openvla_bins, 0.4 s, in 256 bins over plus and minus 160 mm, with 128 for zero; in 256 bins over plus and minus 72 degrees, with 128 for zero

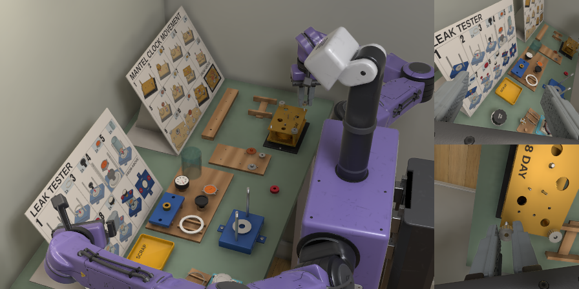R 269 -134 2215, 0 76 65, -100 4 -4, 18. L -264 164 1513, 2 -20 98, 98 -17 -6, 94. Base. Camera 1461, 0 -75 -66

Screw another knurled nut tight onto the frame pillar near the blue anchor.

128 135 134 128 128 128 0 128 128 128 128 128 128 255 128 128 128
